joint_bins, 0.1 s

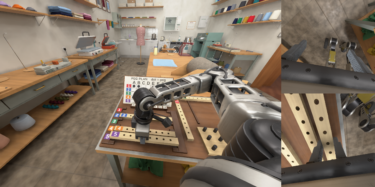R joints 86 62 -96 137 -98 85 28, 301 -202 49, 0 0 -100, -74 68 0, 28. L joints -29 129 40 127 120 -74 55, 333 228 183, 0 0 -100, 0 -100 0, 110. Torso joints 343. Base. Head -36 33. Camera 112 -52 436, 68 -49 -55, -59 -81 0

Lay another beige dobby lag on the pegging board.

126 128 127 127 125 126 127 0 128 128 128 128 128 128 128 255 128 128 128 128 128 128
